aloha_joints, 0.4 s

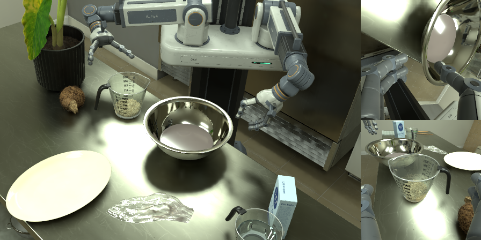R joints 91 82 5 67 -113 -23, 251 -491 176, 86 42 -30, 46 -88 11, 126, tips 0 -85 140, 12 84 141, -12 84 141. L joints -4 95 116 35 -97 88, 561 -3 150, -9 -56 -82, -14 -81 57, 42, tips 0 30 146, 12 -29 147, -12 -29 147. Torso joints 696. Camera 1806 -327 1144, -78 6 -63, 2 100 7
[-0.065, 1.656, 0.116, 0.609, -1.693, 1.535, 0.33, 0.000, 0.030, 0.146, 0.012, -0.029, 0.147, -0.012, -0.029, 0.147, 1.592, 1.440, 0.005, 1.174, -1.972, -0.404, 1.00, 0.000, -0.085, 0.140, 0.012, 0.084, 0.141, -0.012, 0.084, 0.141, 0.696]

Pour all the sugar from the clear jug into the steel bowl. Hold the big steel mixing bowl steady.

[-0.065, 1.656, 0.116, 0.609, -1.693, 1.535, 0.33, 0.000, 0.030, 0.146, 0.012, -0.029, 0.147, -0.012, -0.029, 0.147, 1.657, 1.249, 0.006, 1.162, -1.956, -0.472, 1.00, 0.000, -0.085, 0.140, 0.012, 0.083, 0.141, -0.012, 0.083, 0.141, 0.696]
